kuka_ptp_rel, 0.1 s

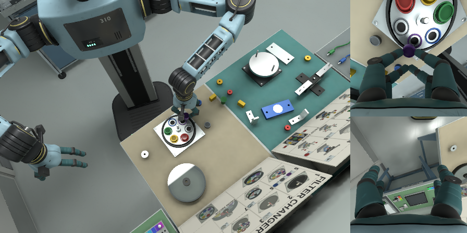R joints 109 41 -97 83 -76 97 132, 528 -214 234, 0 0 -100, 0 100 0, 112, tips 19 -66 131, 19 66 131, -19 66 131, -19 -66 131. L joints 96 61 -107 123 -94 79 -55, 391 216 62, -1 1 -100, -45 -89 0, 20, tips 19 19 130, 19 -18 131, -19 -6 128, -19 6 128. Torso joints 703. Base. Camera 827 139 995, -41 3 -91, 28 96 -10

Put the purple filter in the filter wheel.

L: PTP_REL {A1 -0.15, A2 -0.63, A3 -0.16, A4 -0.45, A5 -0.09, A6 -0.33, A7 -1.96}
L: GRIP(5.2)
